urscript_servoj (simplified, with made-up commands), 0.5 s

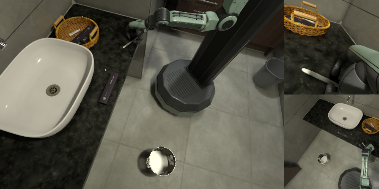R joints 22 -7 106 -26 -66 62, 491 -234 757, 24 1 -97, 25 -97 5, 10, tips 22 36 128, 24 76 130, 8 53 90, -13 48 80. Torso joints 648. Camera 841 397 1485, -27 -34 -90, -87 49 8
servoj([0.3815, -0.1252, 1.8502, -0.4583, -1.1461, 1.0809])
rq_move(234)
set_thumb([0.022, 0.036, 0.128])
set_index([0.024, 0.076, 0.130])
set_middle([0.008, 0.053, 0.090])
set_ring([-0.013, 0.048, 0.080])
set_torso([0.648])

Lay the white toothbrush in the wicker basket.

servoj([0.3811, -0.1254, 1.8252, -0.4654, -1.1223, 1.0947])
set_thumb([0.022, 0.035, 0.128])
set_ring([-0.013, 0.048, 0.079])
